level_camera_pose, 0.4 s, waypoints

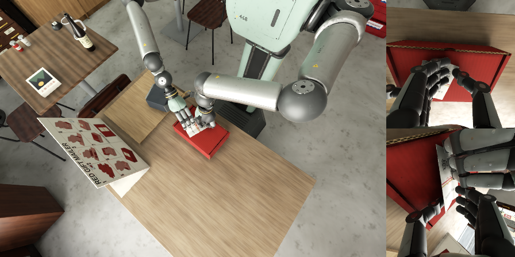R -77 790 335, 38 70 -60, 38 -72 -59, 20, tips 0 -19 145, 23 18 147, 0 18 147, -23 18 146. L 14 803 339, 1 100 -3, 75 -3 -66, 4, tips 0 12 145, 23 -10 146, 0 -10 147, -23 -9 147. Base. Camera 894, -6 93 36, 100 6 0
R481697334538570440538428441020t500500500i500500500m500500500r500500500 L504701335501600497575497434004t500500500i500500500m500500500r500500500 B500500500

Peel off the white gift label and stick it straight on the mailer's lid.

R480698334538570440538429441009t500504500i500495500m500493500r500496500 L504702335503600498575496434006i500499500m500499501r500489504
